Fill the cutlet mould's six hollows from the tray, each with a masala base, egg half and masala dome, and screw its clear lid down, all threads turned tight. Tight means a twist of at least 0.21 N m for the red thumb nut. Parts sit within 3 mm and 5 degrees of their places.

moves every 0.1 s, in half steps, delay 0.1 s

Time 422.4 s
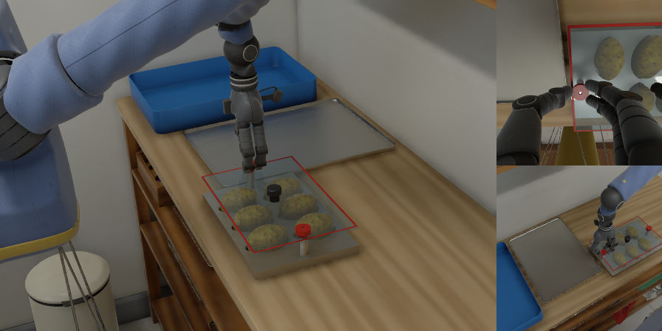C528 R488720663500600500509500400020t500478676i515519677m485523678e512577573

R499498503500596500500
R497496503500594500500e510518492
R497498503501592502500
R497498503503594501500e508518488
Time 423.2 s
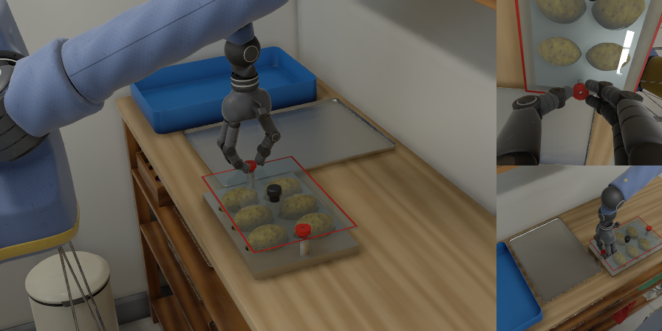C528 R489720662500600500403500478020t500478676i515519677m485522678e515584570

R498498505502594499500e507516491
R498496505502594499500
R498496505502594499500e509518490
R498498505501594502500
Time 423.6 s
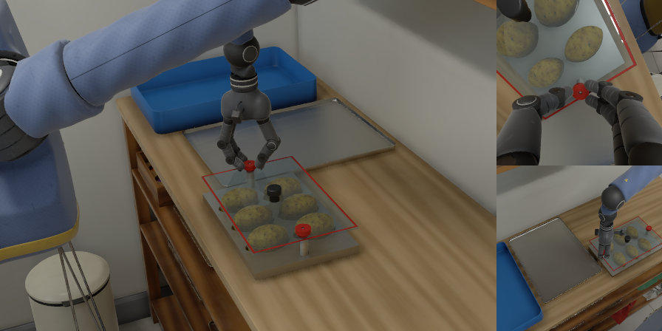C528 R488720661500600500412501547020t500478676i515519677m485522678e516587569

R498498505501580502500e507518491
R500496504502558499500
R500496506501532497500
R500498506500512500500
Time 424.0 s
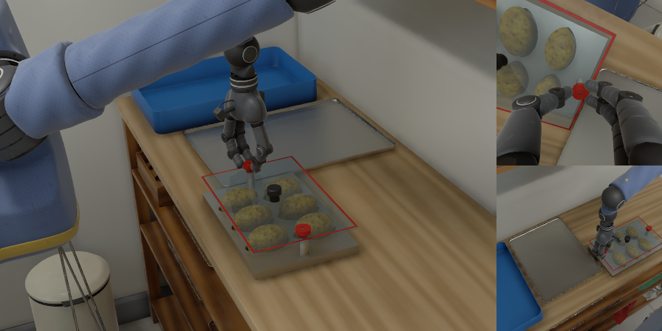C528 R488720662500600500441500581020t500477676i515518677m485521677e517589568

hold
hold
R499498503502516499500t500512496i500494499
R497498503502534499500t500518493i500489497m500488496e502504493
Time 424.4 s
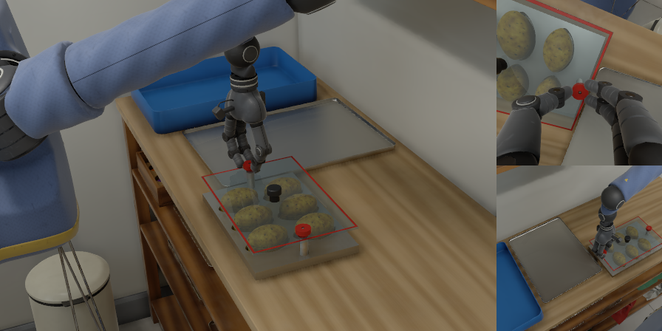C528 R488720662500600500445500584020t500477676i515518677m485521677e517589568

R497498503500544500500t500520492i500488496m500486495
R497498503500550500500t500519492
R499498503500548500500m500487496
R499498503500540500500t500518493i500490496m500488496
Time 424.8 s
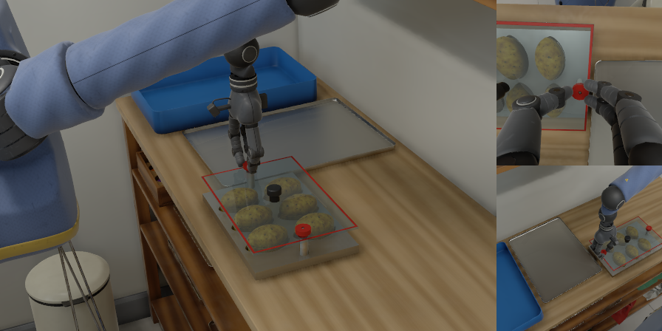C528 R488720662500600500477500597019t500478676i515517677m485520677e518591567

R499498503500524500500
hold
R499498503
hold
Rt500513496i500493498m500491497
Rt500504499i500498499m500497499
Rt500499500i500501500m500501500
Rt500498500i500502500m500502500
Rt500497500i500504500m500503500
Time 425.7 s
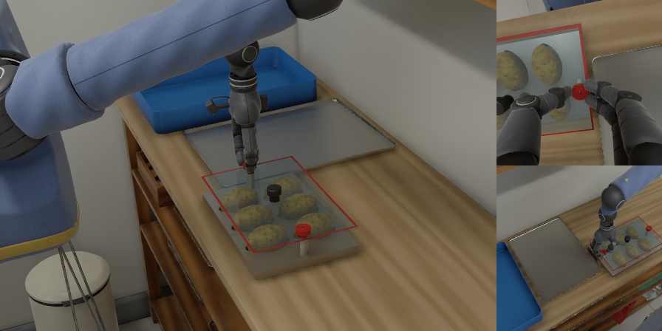C528 R488719662500600500486500599022t500476676i515518677m485522678e518591567

Rt500497500i500505500m500504500
Rt500487500i500517500m500512500
Rt500487500i500520500m500512500
Rt500492500i500515500
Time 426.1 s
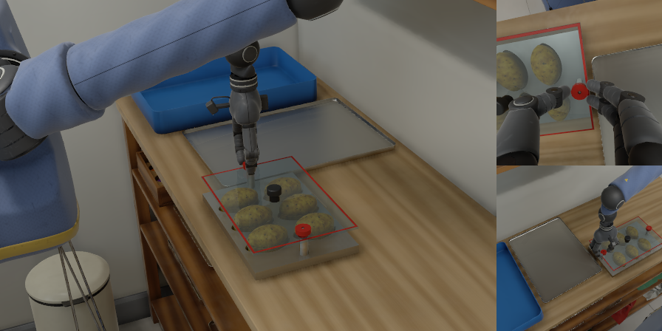C528 R488720662500600500487500599038t500468677i515527677m485529678e518592567

Ri500505500
R496496501
R496488501
R498476501e493482492
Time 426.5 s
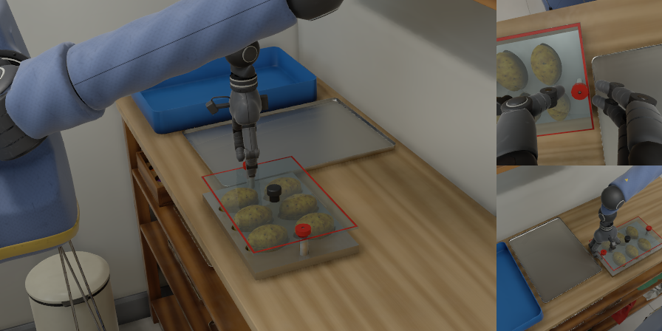C528 R488719662500600500487500599051t500463677i515537677m485536678e518591567

R496458501
R487446505
R469452514
R449468524
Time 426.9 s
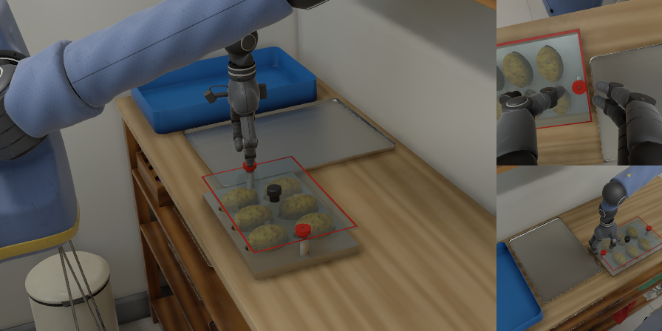C528 R486710662500600500487500599051t500463677i515537677m485536678e515584567

R427478533e491480549
R410480540e488478563
R403482543e488482572
R405484542500500500500e488486573
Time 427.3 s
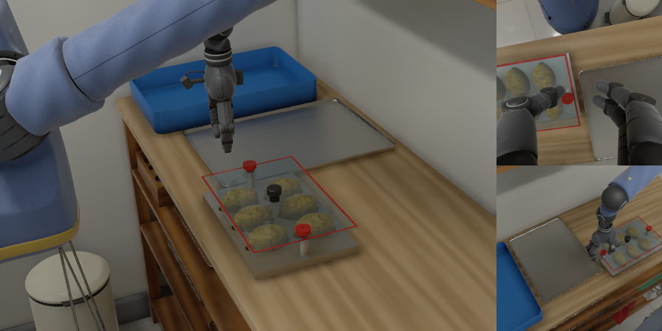C528 R470705670500600500487500599051t500463677i515537677m485536678e512579581

R415484536e489488565
R432488529e490492551
R452492521e494496533
R471494514
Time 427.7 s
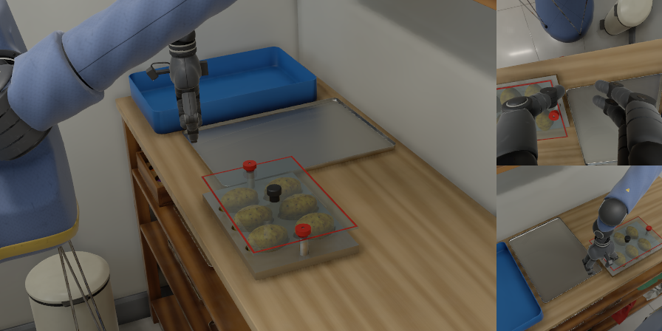C528 R453703677501600500487500599051t500463677i515537677m485536678e509576595

R485494506
hold
hold
hold
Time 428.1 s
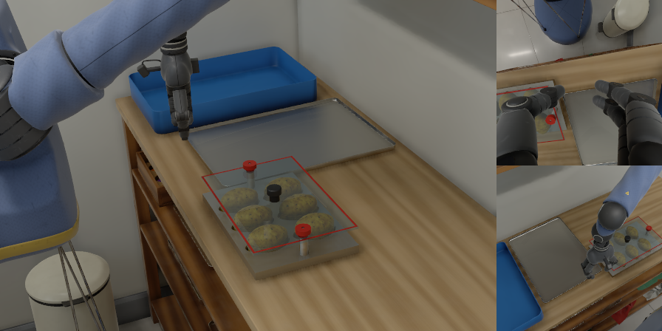C528 R451702678500600500487500599051t500463677i515537677m485536678e509575596

hold
hold
hold
hold
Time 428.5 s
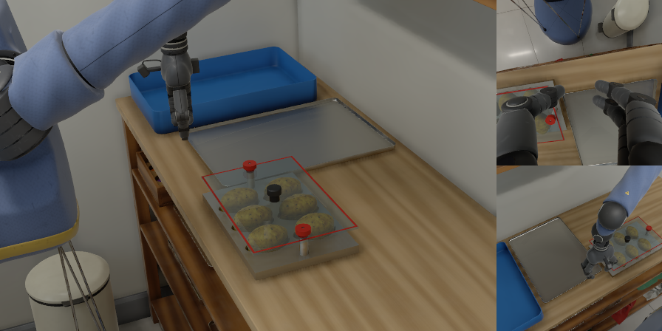C528 R451702678500600500487500599051t500463677i515537677m485536678e509575596

hold
hold
hold
hold
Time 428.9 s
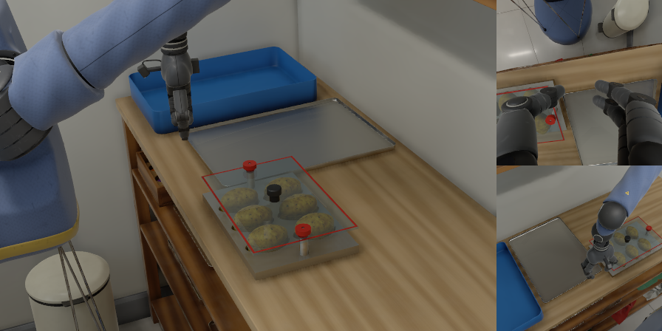C528 R451702678500600500487500599051t500463677i515537677m485536678e509575596

done
